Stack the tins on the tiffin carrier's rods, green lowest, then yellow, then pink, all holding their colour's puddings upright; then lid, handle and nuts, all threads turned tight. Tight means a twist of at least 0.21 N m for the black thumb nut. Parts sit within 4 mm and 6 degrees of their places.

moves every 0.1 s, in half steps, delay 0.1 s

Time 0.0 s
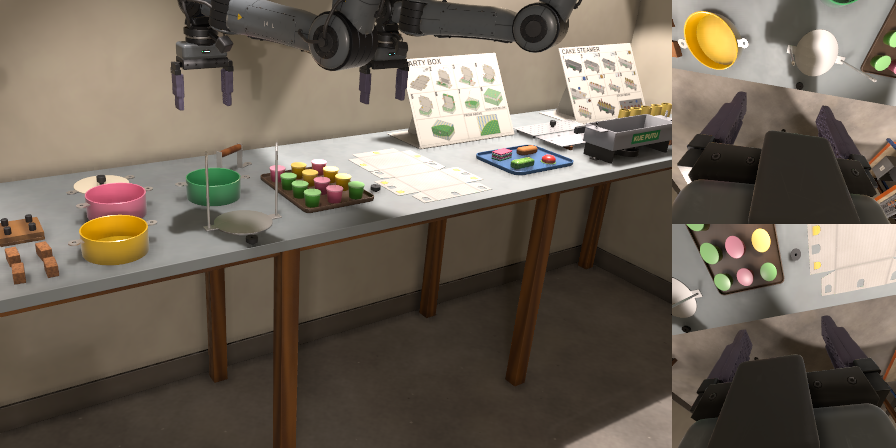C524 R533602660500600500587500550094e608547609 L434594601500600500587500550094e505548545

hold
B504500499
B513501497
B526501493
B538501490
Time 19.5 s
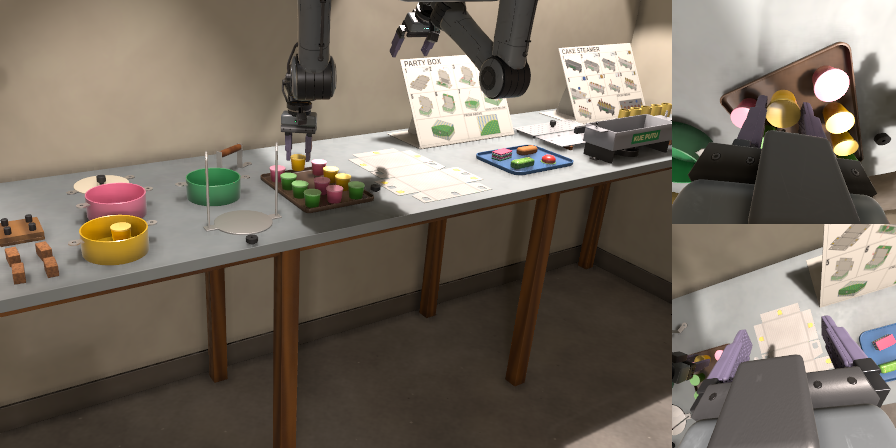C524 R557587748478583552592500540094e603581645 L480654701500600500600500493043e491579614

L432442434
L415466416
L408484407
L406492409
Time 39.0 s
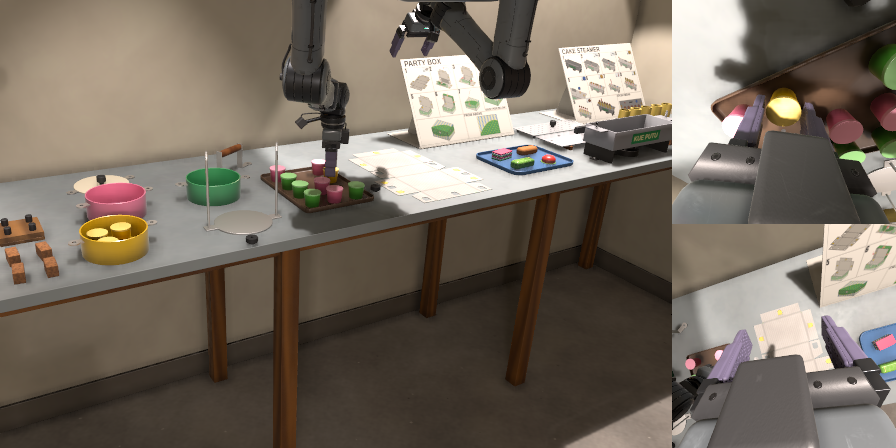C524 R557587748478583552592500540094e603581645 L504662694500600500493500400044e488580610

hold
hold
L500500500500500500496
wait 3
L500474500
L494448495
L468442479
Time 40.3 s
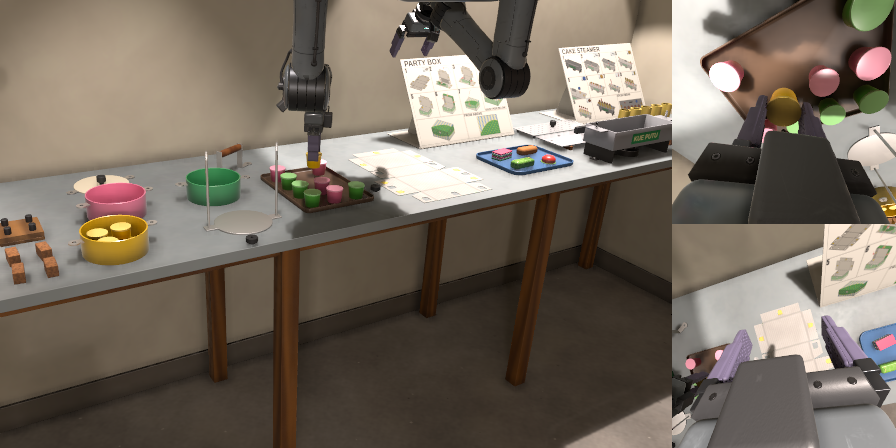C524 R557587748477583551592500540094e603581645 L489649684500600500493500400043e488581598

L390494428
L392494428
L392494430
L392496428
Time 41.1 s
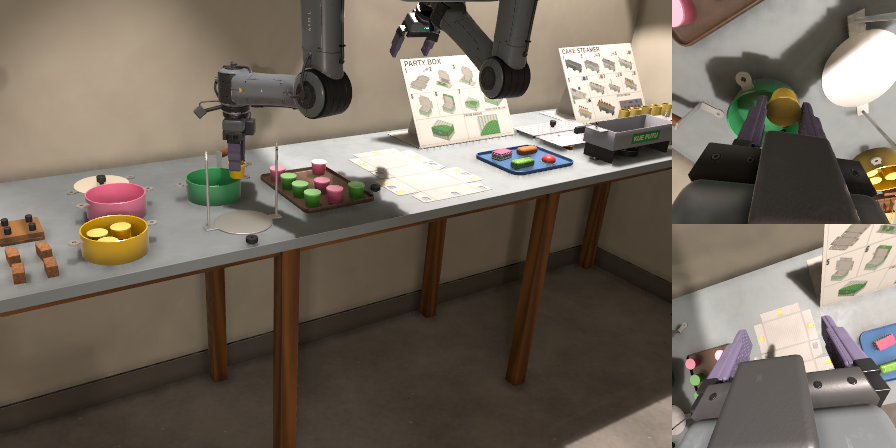C524 R557587748477583551592500540094e603581645 L441646652500600500493500400043e496581585

L397494420e490502523
L401494415e482502522
L406496411e470502519
L408496405
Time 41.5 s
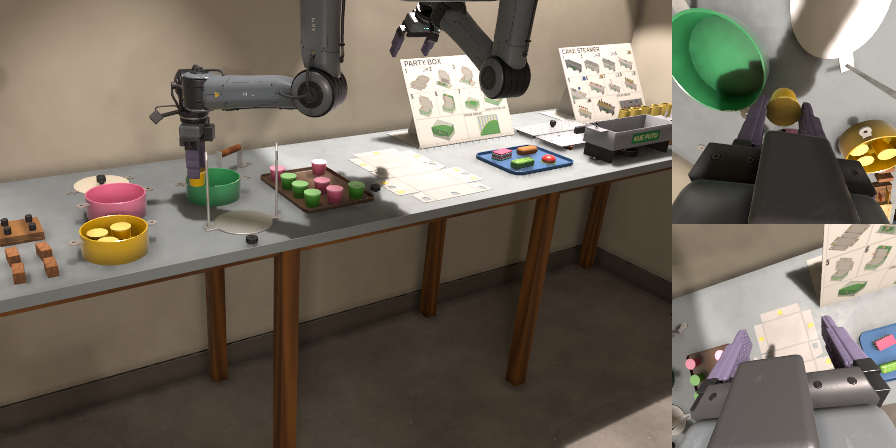C524 R557587748477583552592500540094e603581645 L419645633500600500493501400043e495581591

L417494400
L432494391
L446496385
L465496378
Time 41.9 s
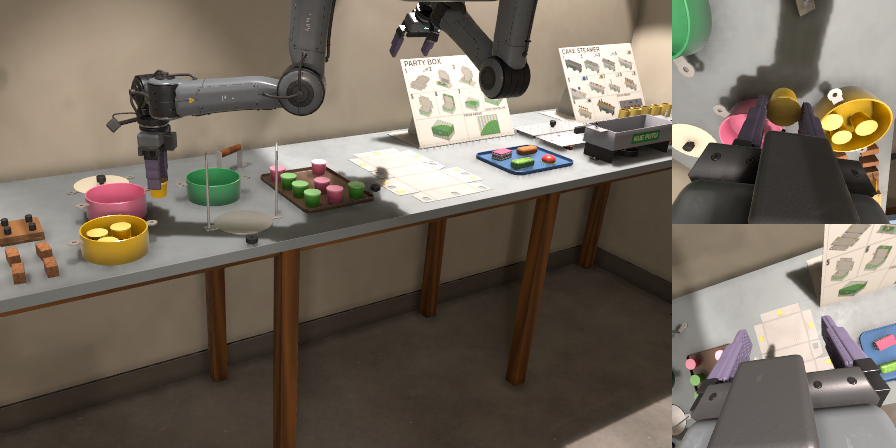C524 R557587748477583552592500540094e603581645 L402645610500600501493501400043e486581594

L479496378
L488500390
L492504409
L494506433
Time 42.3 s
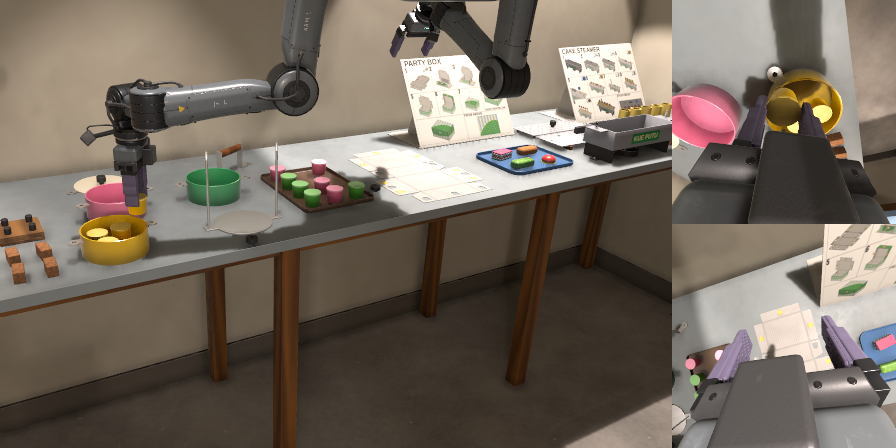C524 R557588748477583551592500540094e603581645 L398644585500600501493501400043e481581591

L496508457
L498504480
hold
L500500500
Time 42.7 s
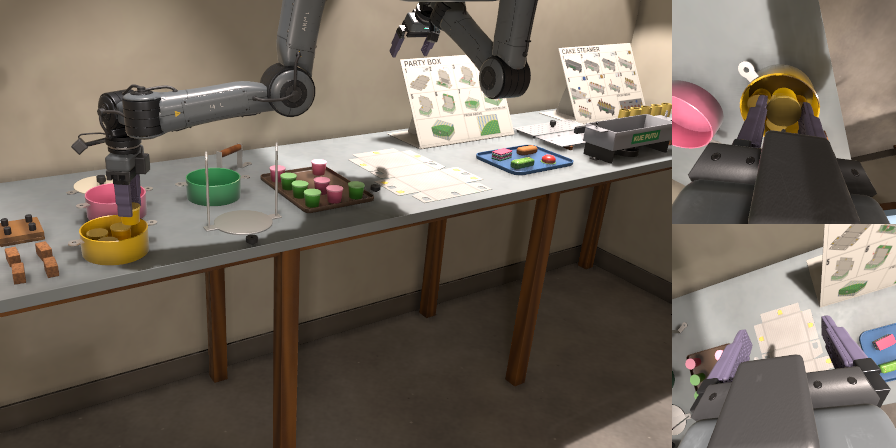C524 R557588748478583551592500540094e603581645 L397646576500600500493500400043e479580587

hold
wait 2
L500518502
L500540502e507498465
L500560498e504494452
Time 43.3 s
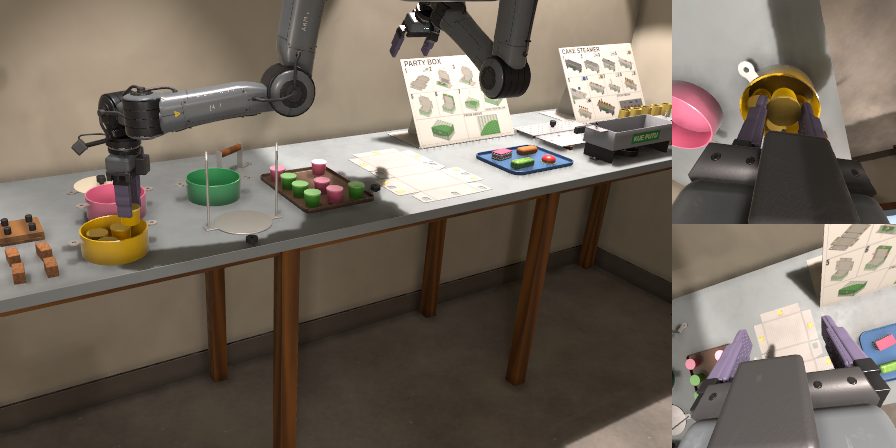C524 R557587748478583552592500540094e603581645 L397647577500600500493500400043e479580585

L500566500
L500554498
L500536498500500502510
L500516500500500500504
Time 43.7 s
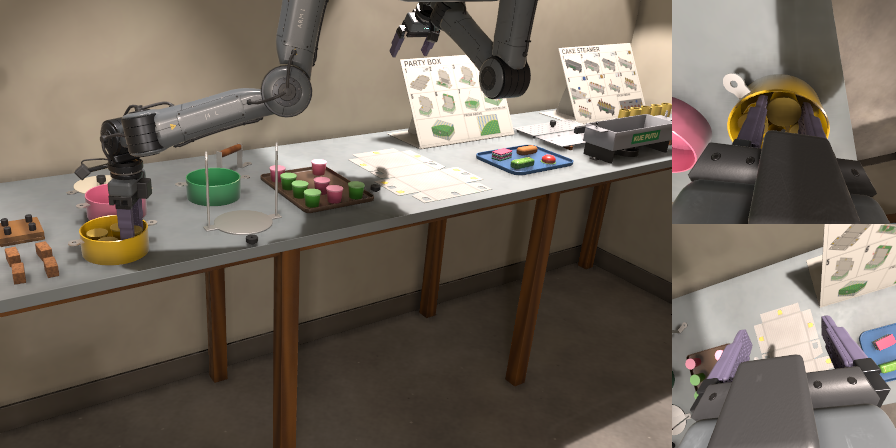C524 R557587748478583551592500540094e603581645 L397660576500600500493500400043e478578575

L500504502500500500500
hold
hold
hold
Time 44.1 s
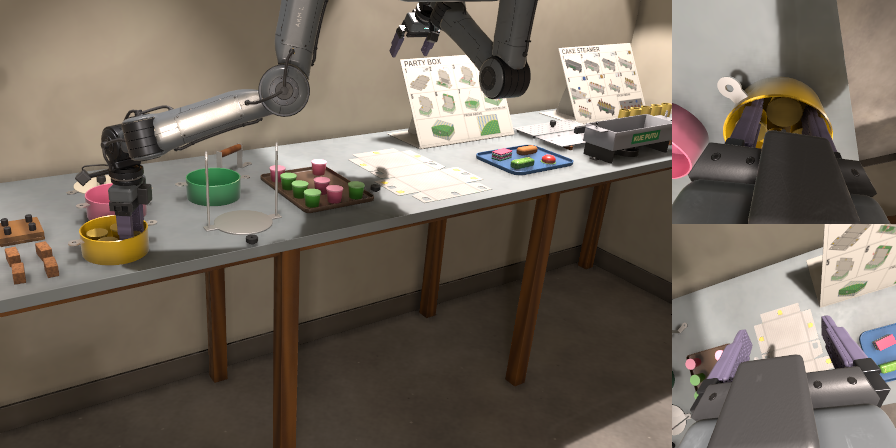C524 R557587748478583552592500540094e603581645 L397662577500600500493500400047e478578574

hold
hold
L500474500
L500444504500500500511
L503424528
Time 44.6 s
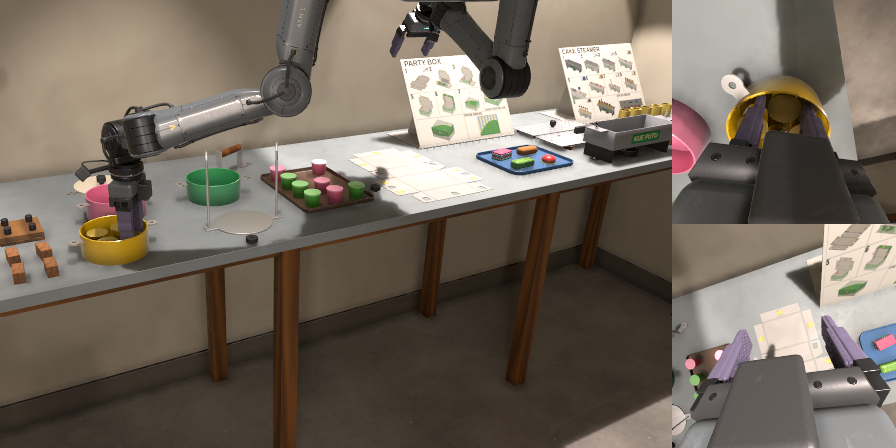C524 R557588748478583552592500540094e603581645 L397658577500600500493500400047e478578575

L509418557500498500500
L514444592500492500500
L519476618500488498500
L533496627500484498500
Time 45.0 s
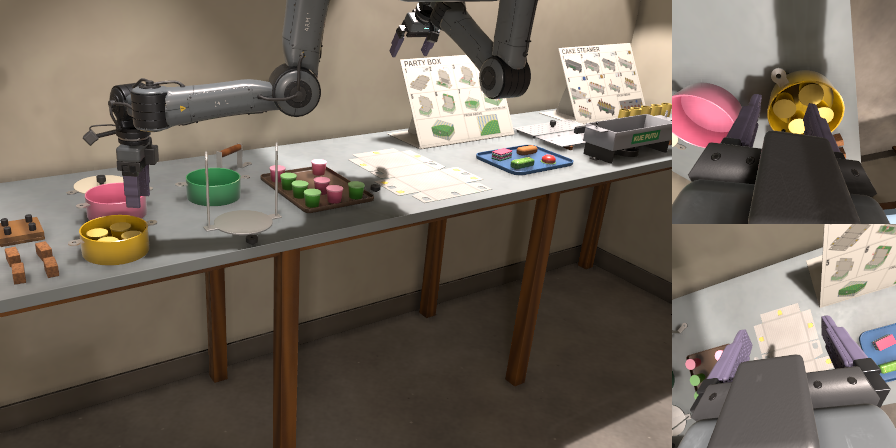C524 R557587748478583552592500540094e603581645 L399644592499600500497500400058e482581590

L545502625500480500500
L559504620500476500500
L566502616500474498500
L572502611502474498500
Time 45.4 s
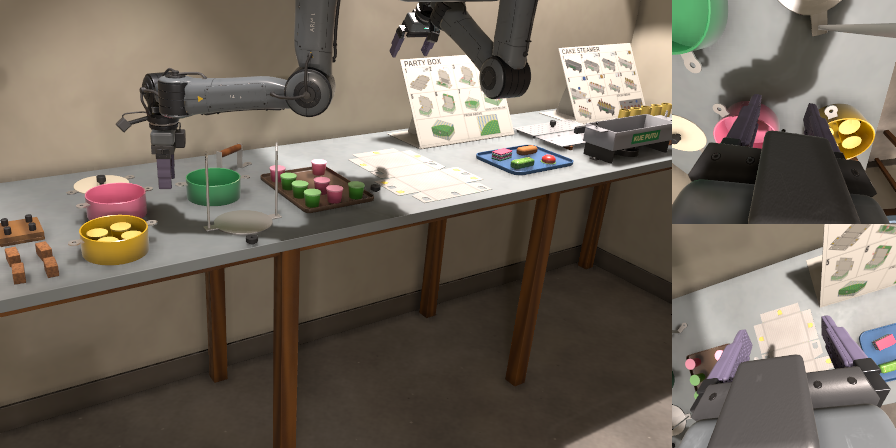C524 R557588748478583552592500540094e603581645 L410644619500600499514499401058e490581593

L574502609502474500500
L579504606500474500500
L581504604500474500500
L583502604502474500500
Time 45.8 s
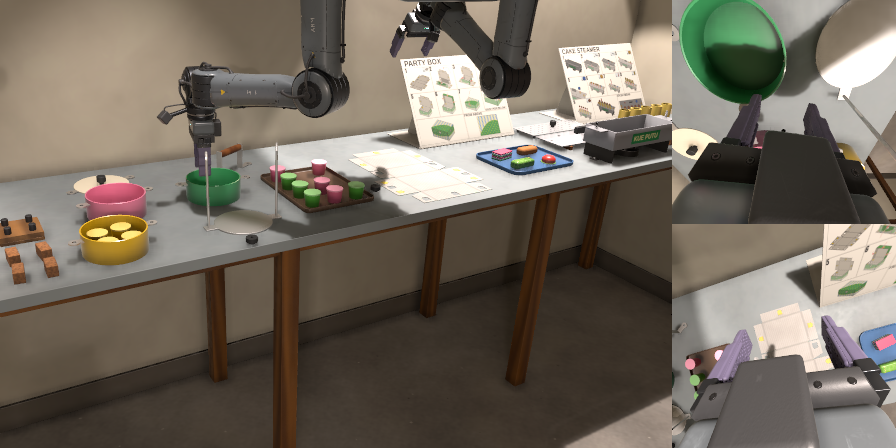C524 R557588748478583552592500540094e603581645 L427645643500600499533499406058e495581590

L585504602502474500500
L583504602500474500500
L583504604500474498500
L583508602502476498500
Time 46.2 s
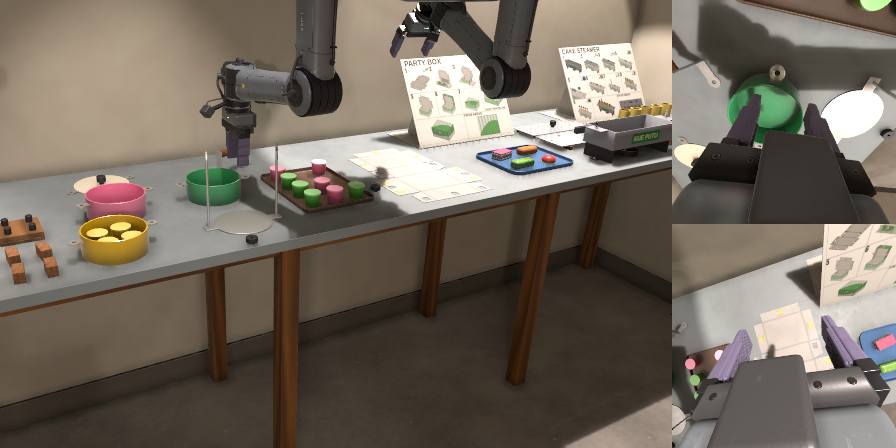C524 R557588748478583552592500540094e603581645 L445646666500600499552500414058e492581589

L581512598502478500500
L573514585500480500500
L558516572500484500500
L540520548502490500500
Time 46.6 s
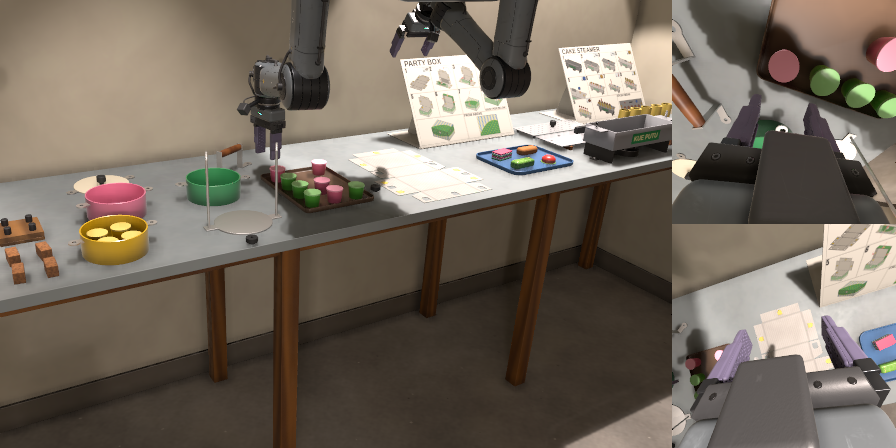C524 R557587748478583552592500540094e603581645 L462649687500600499565500424058e487581599

L526522528502494498500
L511514511
L504504504
hold
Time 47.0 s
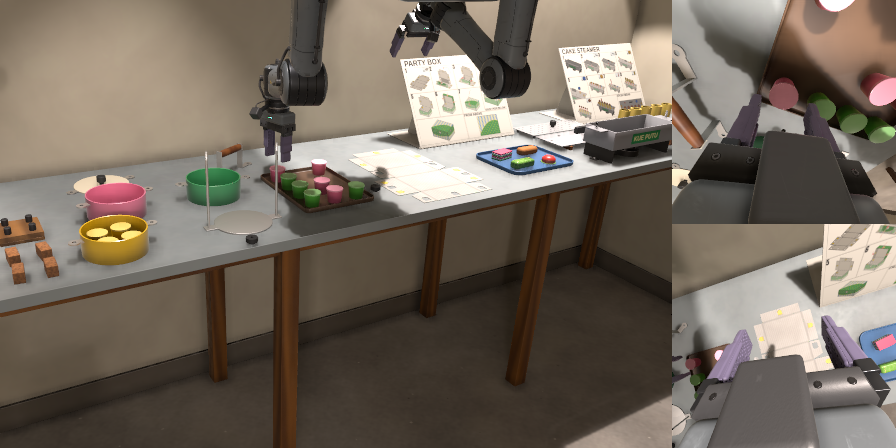C524 R557587748478583552592500540094e603581645 L467652692500600500568500427058e486580605

hold
hold
L498510500
L498524498e502500502
L498536498e501500506
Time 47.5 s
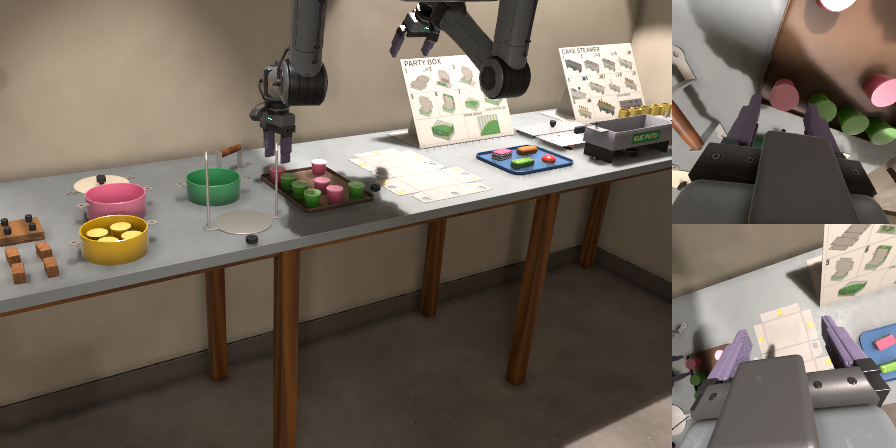C524 R557587748478583552592500540094e603581645 L466654692500600500568500427058e486580606

L498540498e497498508
L498532500e495498508
L498520500e497500506
L500510500e500500502
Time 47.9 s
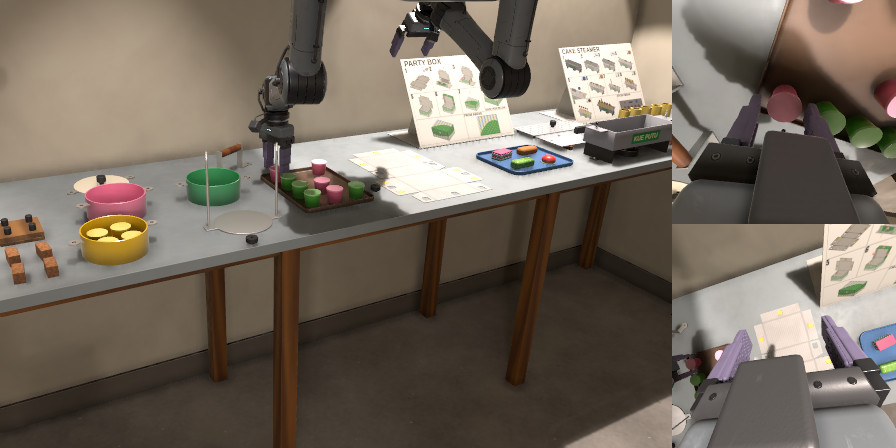C524 R557587748478583552592500540094e603581645 L466661692500600500568500427058e485580607

hold
L500500500
L500500498500500500482
hold
L500500500
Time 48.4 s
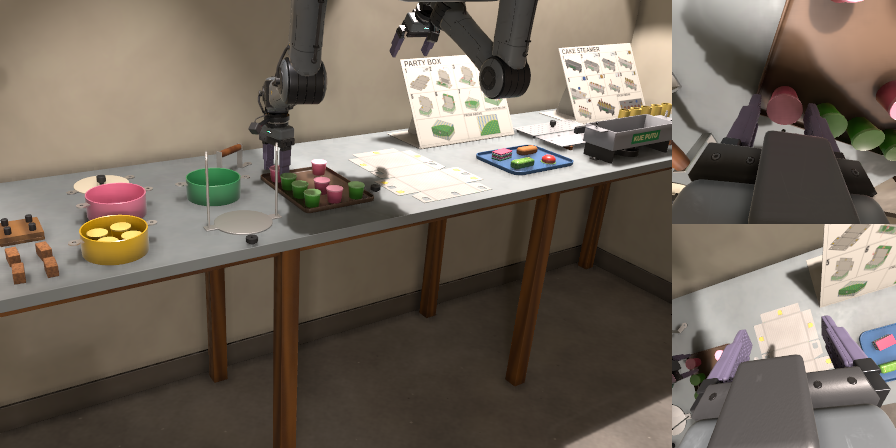C524 R557587748478583552592500540094e603581645 L466662692500600500568500427058e485580608

hold
hold
hold
hold
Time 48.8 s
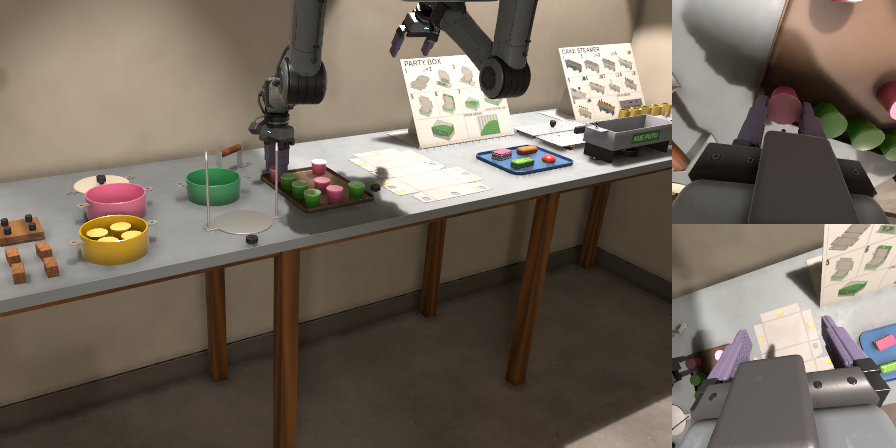C524 R557587748478583552592500540094e603581645 L466662692500600500568500427043e485580608

L500500500500500500496
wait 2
L500476500
L496448498
L473428484
L447424469500496500500
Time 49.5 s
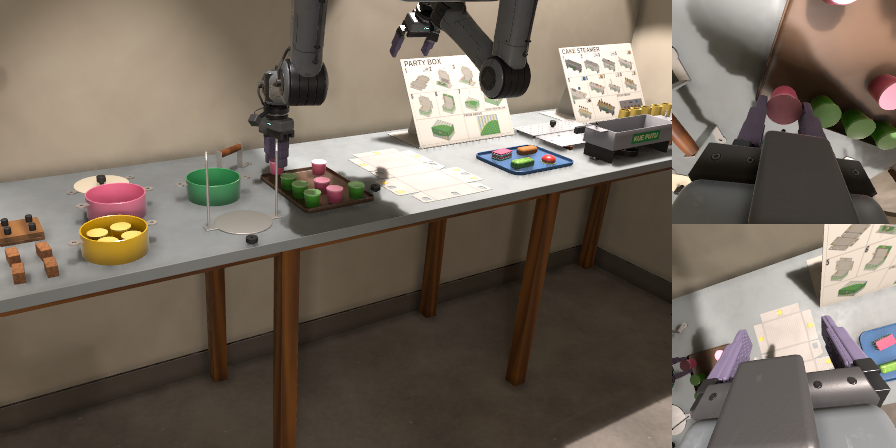C524 R557587748478583552592500540094e603581645 L465655691500600500568500427043e486580606

L418442452498490500500
L399464441498484500500
L388480434500476500500
L386488433500472502500
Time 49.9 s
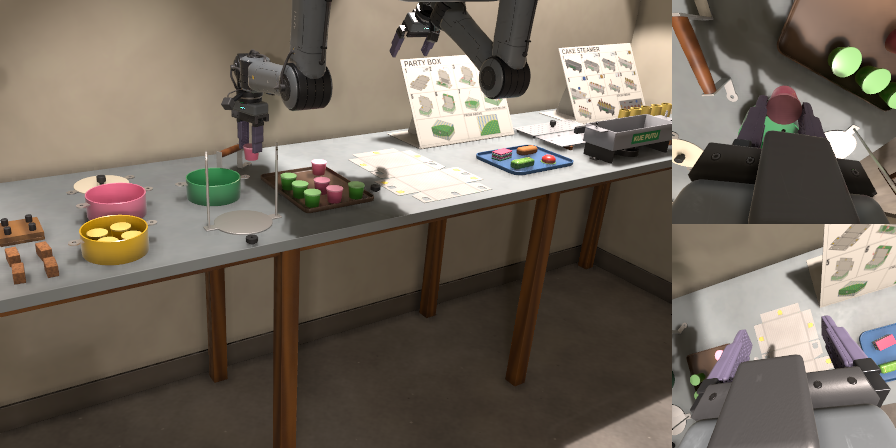C524 R557587748477583551592500540094e603581645 L446643680501600500575500434043e487581600

L386492433498470502500
L386492433498468502500
L386494433500466500500
L388496434500468500500
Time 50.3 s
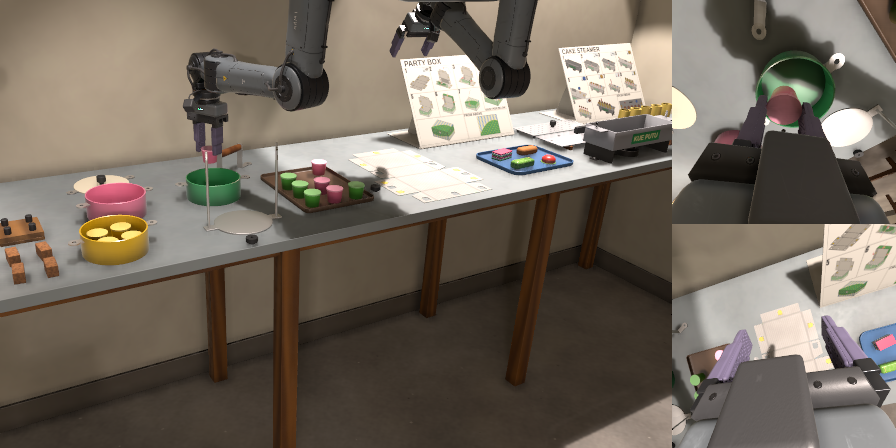C524 R557587748477583552592500540094e603581645 L421641665500600500589500453043e485581600

L388498434500468502500
L386498433500468502500
L386500433500468502500
L391504436500468502500
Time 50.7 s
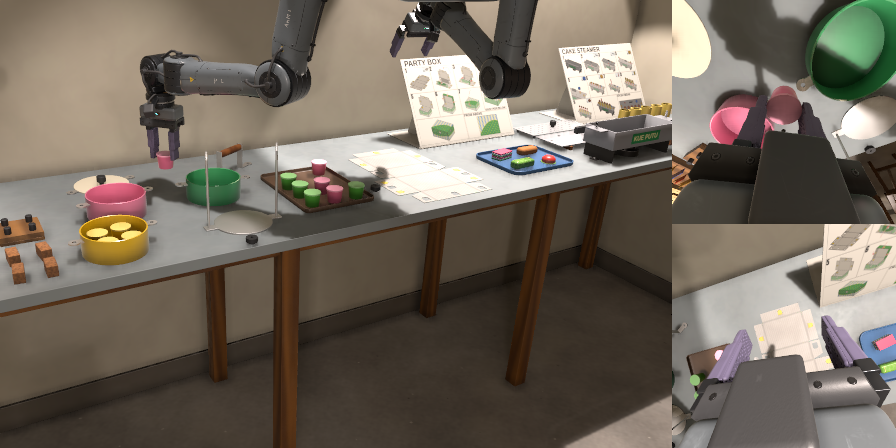C524 R557587748477583552592500540094e603581645 L396641650500600500597500477043e475579603

L405508445500472500500
L424512455498476500500
L447518469498484502500
L470520481500490502500
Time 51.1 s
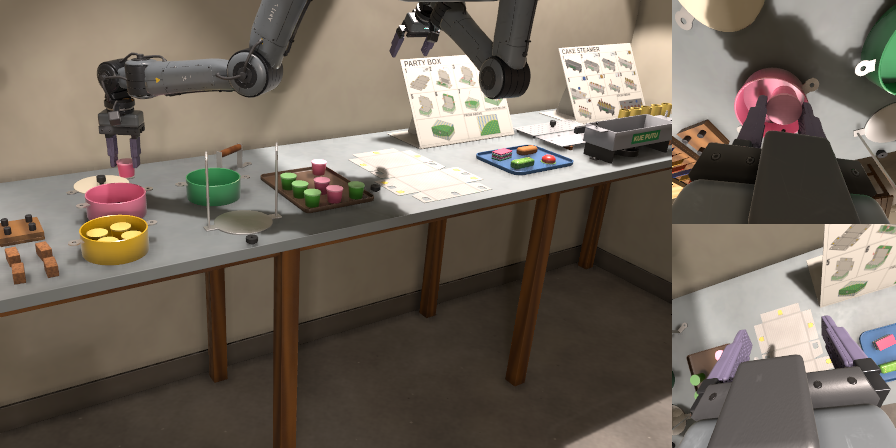C524 R557587748477583552592500540094e603581645 L377643638501600500600499497043e461575605

L487512491
hold
hold
hold
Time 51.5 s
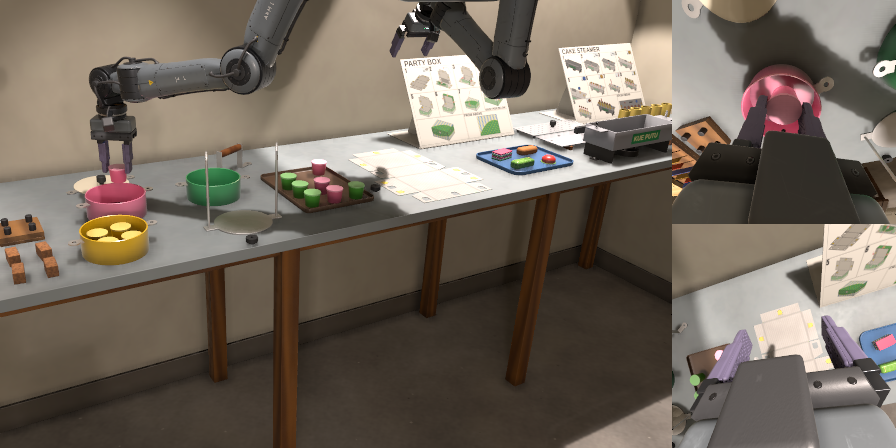C524 R557587748478583552592500540094e603581645 L374646636500600500600500500043e457574605

L502520500
L504540498
L502558498e489494509
L502566498
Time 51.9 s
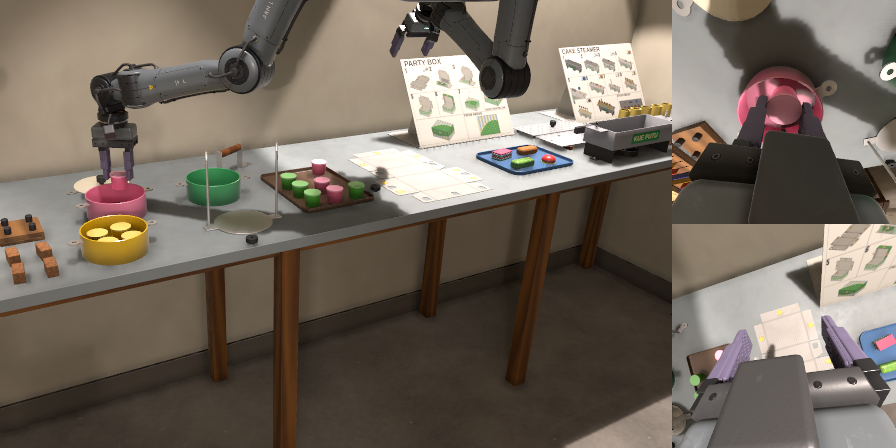C524 R557587748478583551592500540094e603581645 L374652636500600500600500500043e456574605

L502554500
L500534500500500500510
L498516500500500500504
hold
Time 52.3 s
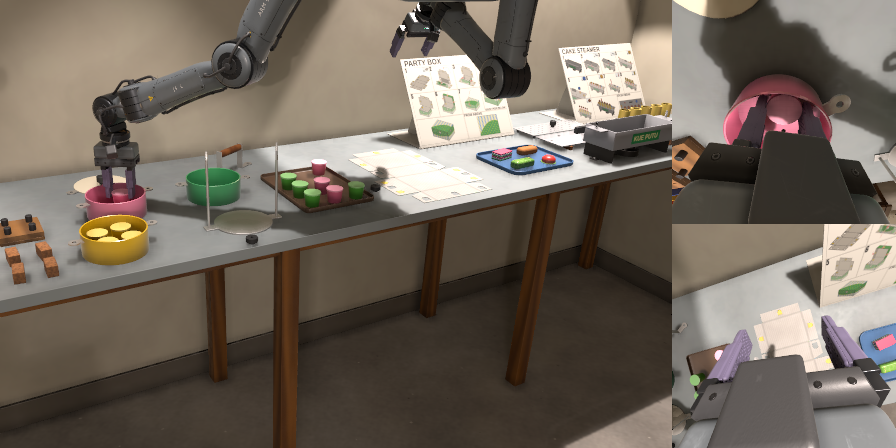C524 R557587748478583552592500540094e603581645 L374662636500600500600500500043e453571607

hold
hold
hold
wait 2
L500474500
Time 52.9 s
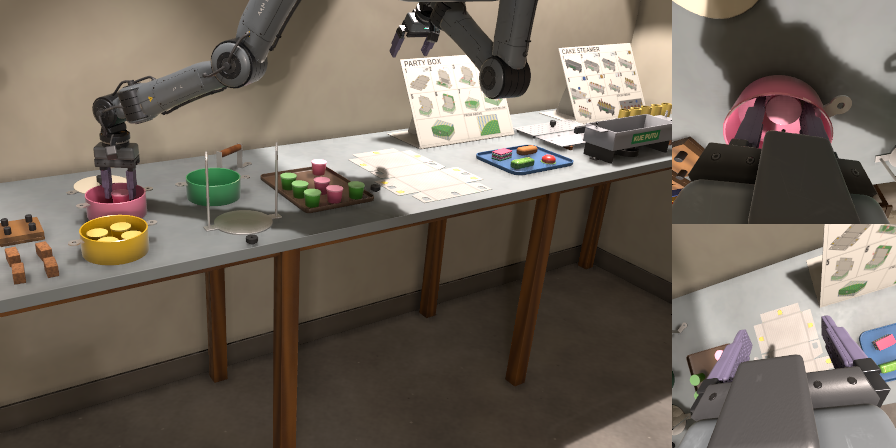C524 R557587748478583552592500540094e603581645 L374662636500600500600500499047e452571607

L506446501500500500511
L535432509
L572432521
L606454530
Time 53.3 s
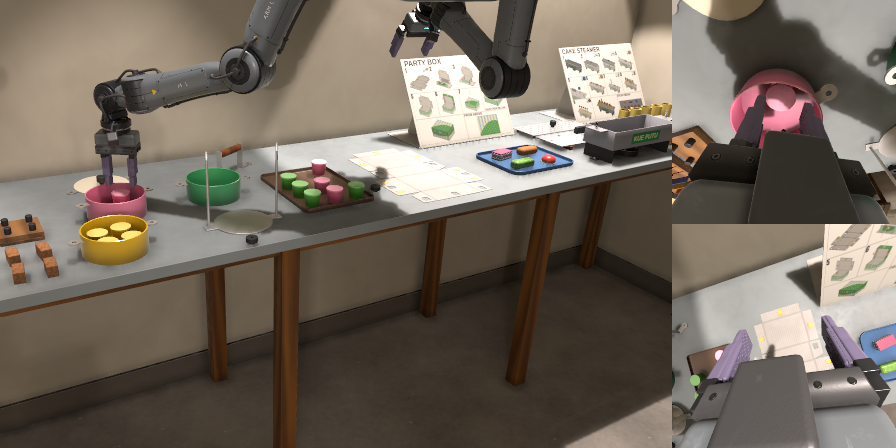C524 R557588748477583551592500540094e603581645 L377652637500600500600500499047e459575605

L625478534
L631490536
L633494538
L633498538
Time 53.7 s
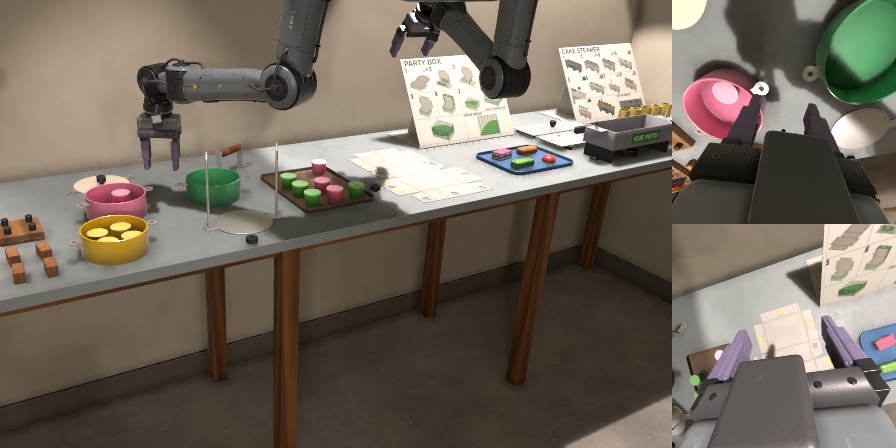C524 R557587748478583551592500540094e603581645 L403645644500600500600500500058e481581599

L633502538
L633502538
L631502538
L631504538
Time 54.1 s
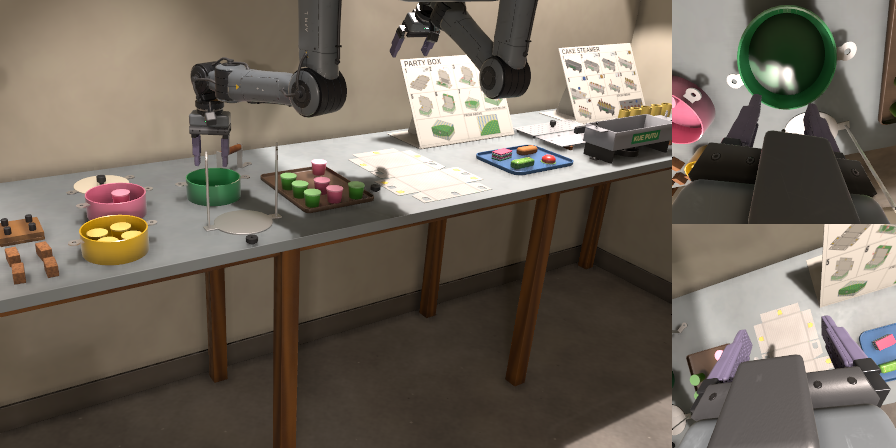C524 R557587748478583551592500540094e603581645 L432645653499600500600501499058e495581588

L631506536
L629506536
L629508538
L629510538
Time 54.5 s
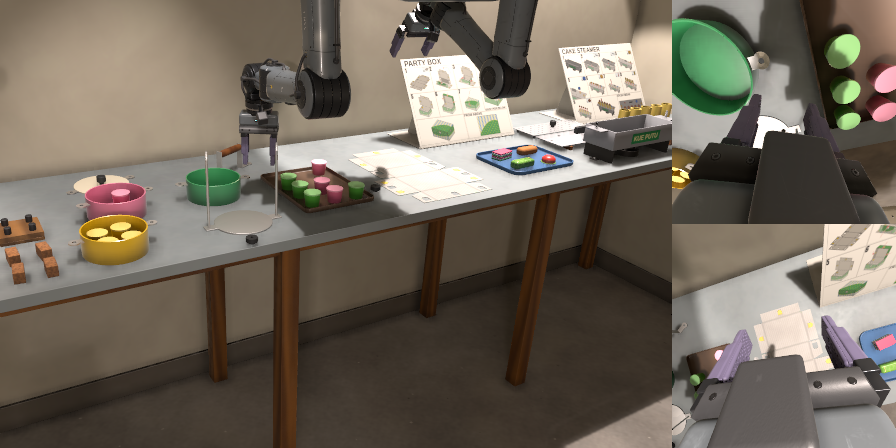C524 R557588748478583551592500540094e603581645 L461646661500600500600500500058e496579579

L625512537
L612516532
L592518526
L564520520
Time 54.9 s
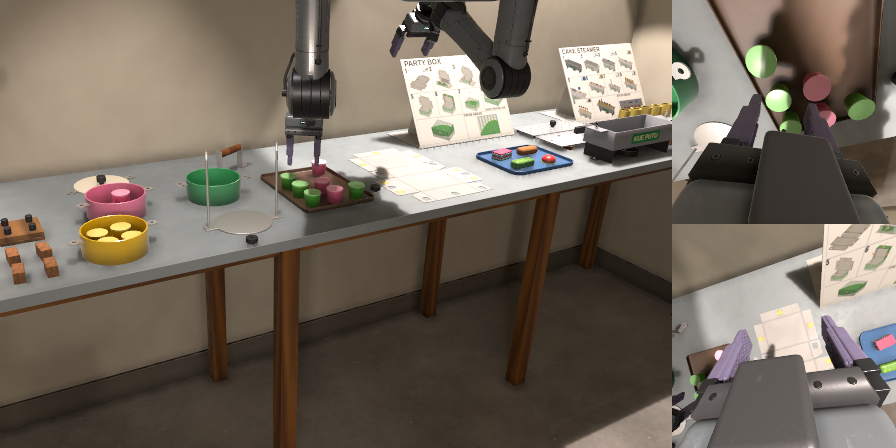C524 R557587748478583552592500540094e603581645 L488648669500600500600500500058e491580580

L539520514
L518512506
hold
hold
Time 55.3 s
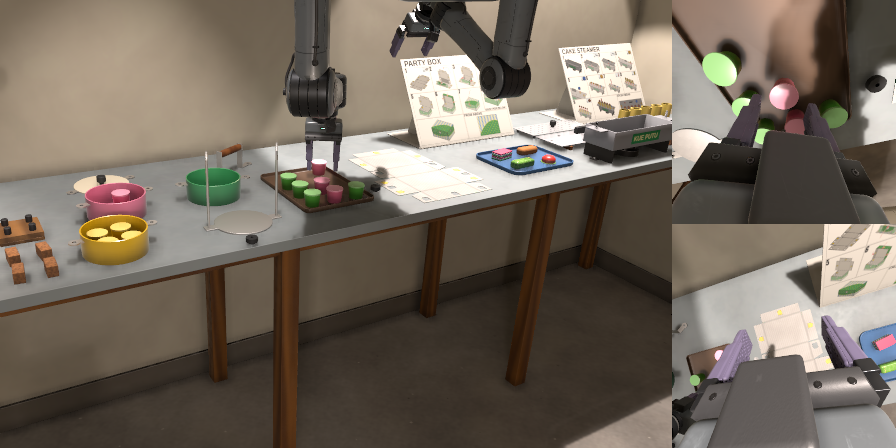C524 R557587748478583552592500540094e603581645 L498652672500600500600500500058e491581584

hold
L500502500
L500508500
L500518502
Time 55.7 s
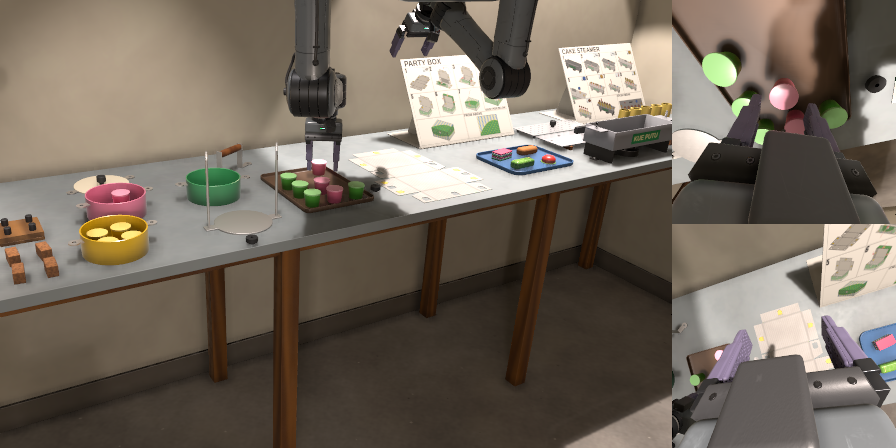C524 R557587748478583552592500540094e603581645 L498652672500600500600500500058e491581584

L500528504e517500512
L502538504e523500512
L502536502
L500526500
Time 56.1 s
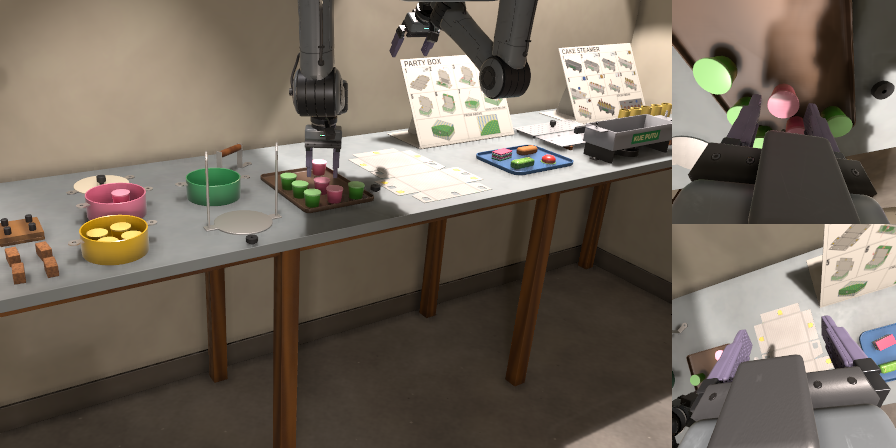C524 R557587748478583552592500540094e603581645 L498658673500600500600500499058e495581586

L498516500
hold
hold
L500500500500500500482
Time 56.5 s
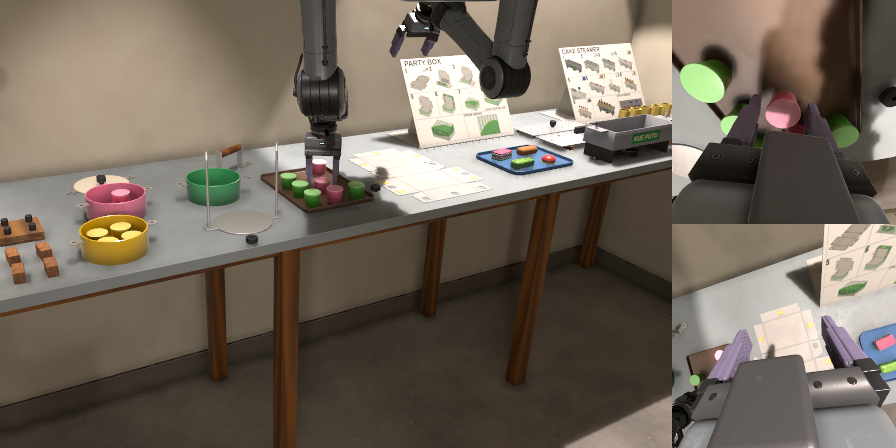C524 R557587748478583552592500540094e603581645 L498662673500600500600500499058e496581587

hold
hold
hold
hold
hold
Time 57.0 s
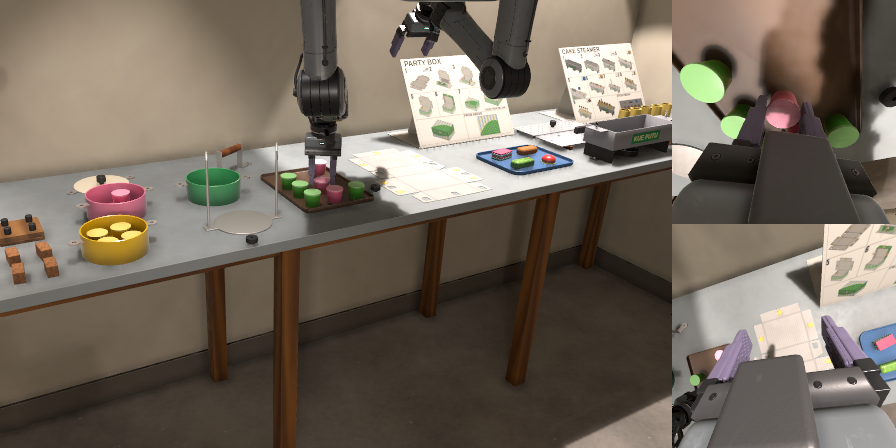C524 R557587748478583552592500540094e603581645 L498662673500600500600500499044e496581587

hold
L500500500500500500496
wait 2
L500474500
L494446497
L471430487
L444428475
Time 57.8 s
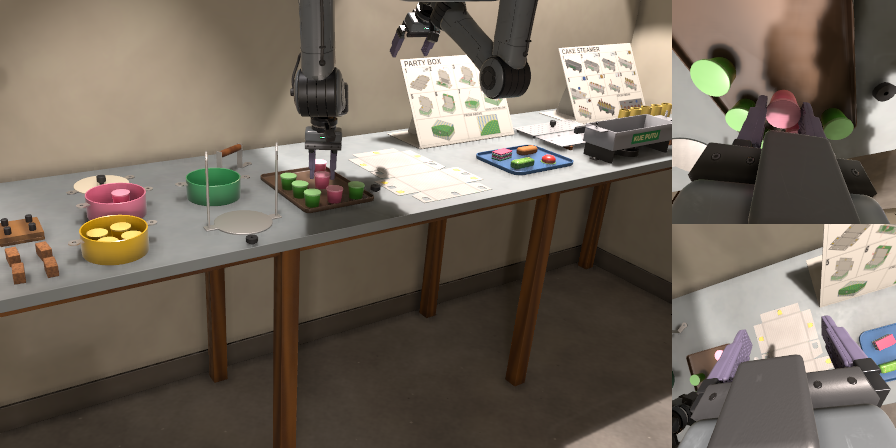C524 R557587748478583552592500540094e603581645 L497656672500600500600500499043e494581585

L413446462
L392468452
L384480447
L382486449
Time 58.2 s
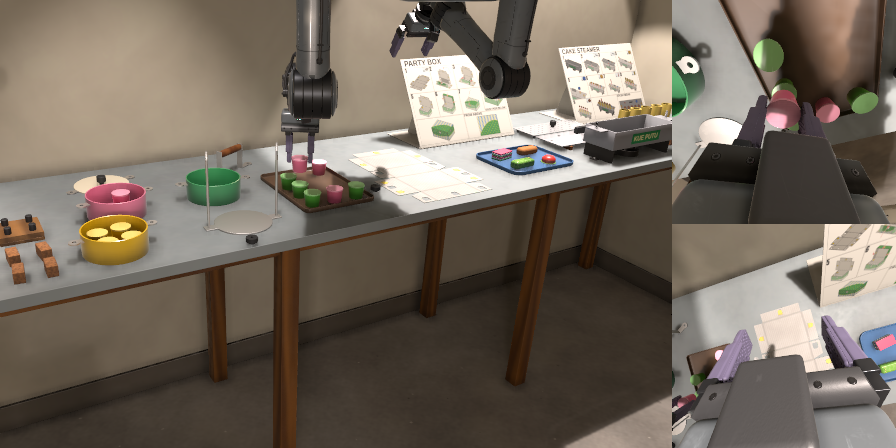C524 R557587748477583551592500540094e603581645 L480644665501600500600499499043e493579576

L380490449
L380492449
L378494447
L378496447
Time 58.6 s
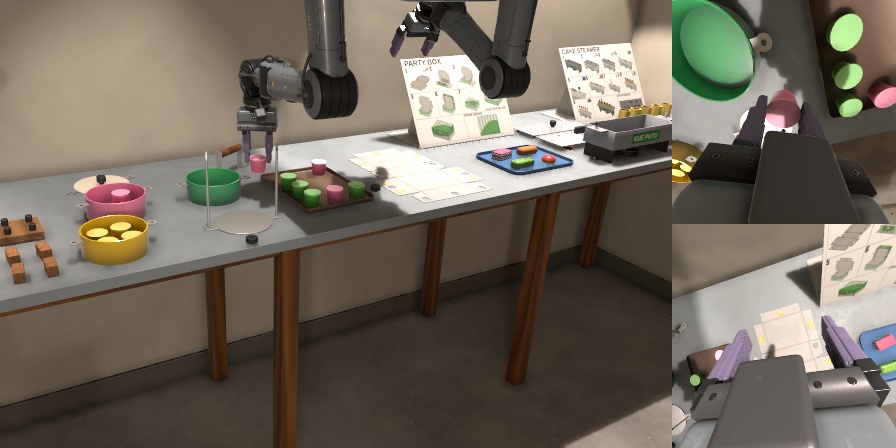C524 R557587748477583551592500540094e603581645 L454642653501600500600499499043e501579576

L380498449
L380498449
L378498449
L380498449
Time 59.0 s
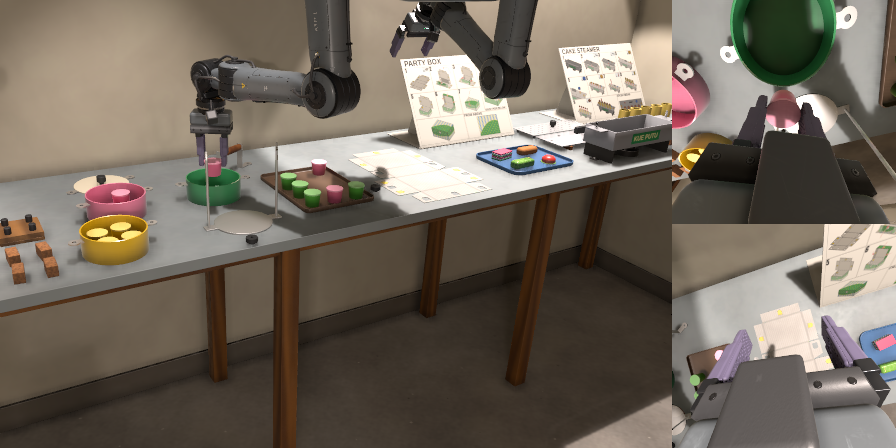C524 R557587748478583552592500540094e603581645 L427641641501600500600499499043e500580587

L380500449
L380500449
L380502449
L386506449
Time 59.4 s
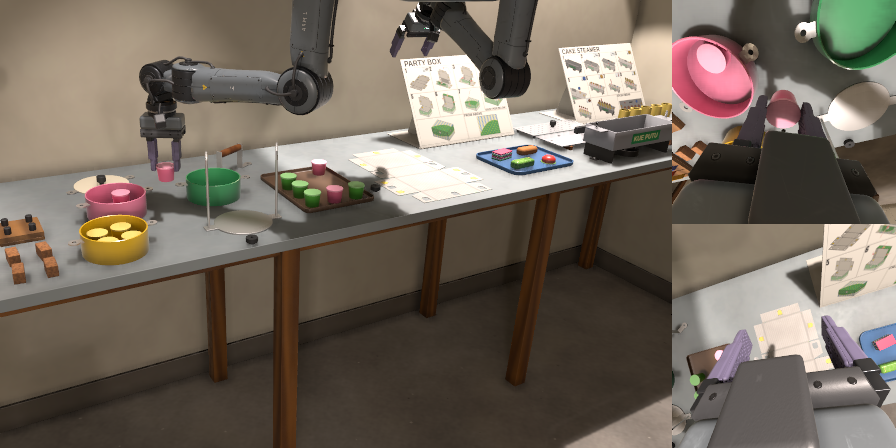C524 R557587748477583552592500540094e603581645 L401641629501600500600499499043e485581596

L400508457
L419512465
L444516477
L465518485
